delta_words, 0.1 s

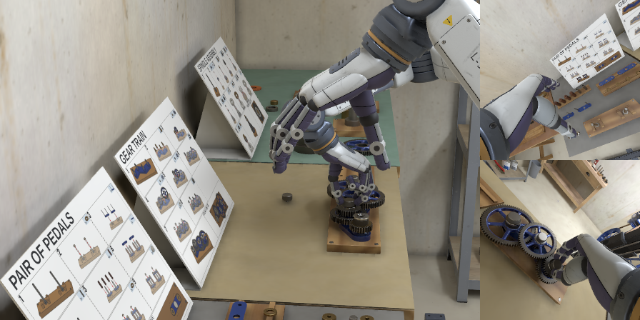R 221 642 1571, 0 100 0, 99 0 11, 20, tips 15 27 125, 24 62 126, 6 62 126, -10 40 66, -22 39 60. L 102 310 880, 0 100 0, 99 0 -13, 96, tips 15 12 123, 21 -106 124, 4 -106 125, -13 -107 122, -28 -104 102. Base. Camera 727, -1 33 94, 100 2 0

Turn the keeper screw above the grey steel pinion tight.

R right 0 close 16t501509498i499498499m500495498r500500497l501501498 L right 0 B500500500
